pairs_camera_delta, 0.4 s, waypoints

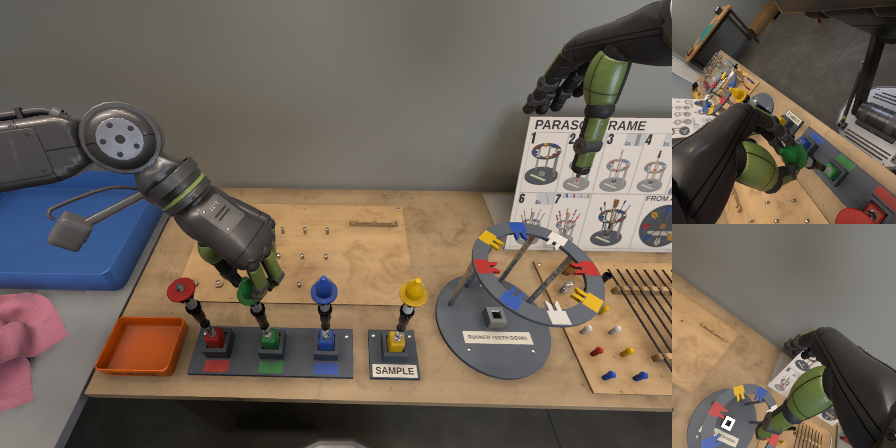R 252 -107 369, 0 66 75, 0 -75 66, 96, tips 15 -12 123, 21 106 124, 4 106 125, -13 107 122, -28 104 102. L -118 81 437, 0 66 75, -93 -27 23, 18, tips 16 -30 124, 24 -63 126, 6 -61 125, -10 -40 63, -21 -39 57. Base. Head 0 49. Camera 619, 0 -66 -75

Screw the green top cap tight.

R: position x=+1 y=+0 z=+0 | L: position x=+1 y=-1 z=+1 rotation rx=-0.2 ry=+36.2 rz=+41.1 grip=-15 thumb thumb_x=+0 thumb_y=-14 thumb_z=-4 index index_x=-1 index_y=+9 index_z=-3 middle middle_x=+0 middle_y=+6 middle_z=-2 ring ring_x=+0 ring_y=+0 ring_z=-5 little little_x=+0 little_y=-1 little_z=-3 | base forward=+0 left=+0 turn_left=+0.0
